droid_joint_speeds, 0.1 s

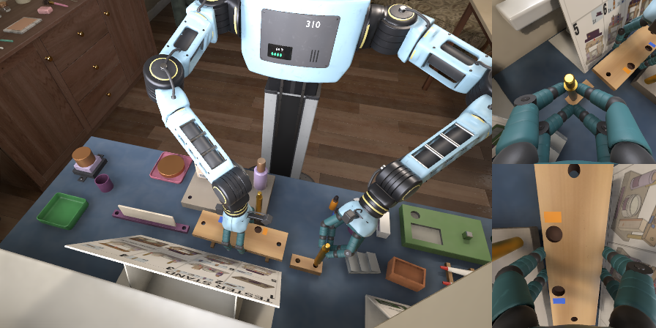R joints 80 16 -107 69 -91 65 -123, 528 -57 51, 1 7 -100, 100 -5 1, 73, tips 19 -44 131, 19 45 131, -19 45 131, -19 -45 131. L joints 79 60 -102 104 -102 30 -89, 546 171 127, 45 -47 -76, -72 -70 0, 11, tips 18 9 130, 19 -18 131, -19 -6 130, -19 4 131. Torso joints 752. Base. Camera 870 44 792, -61 -15 -77, -23 97 0

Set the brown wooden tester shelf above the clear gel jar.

[0.32, 0.57, -0.03, 0.58, 0.05, 0.09, 0.63, 0.48, 0.000, 0.000, 0.000, 0.000, 0.000, 0.000, 0.000, 0.000, 0.000, 0.000, 0.000, 0.000, 0.20, -0.17, 0.11, 0.26, 0.01, 0.29, 0.15, 1.00, 0.000, 0.000, 0.000, 0.000, 0.000, 0.000, 0.000, 0.000, 0.000, 0.000, 0.000, 0.000, 0.010, 0.000, 0.000, 0.00]
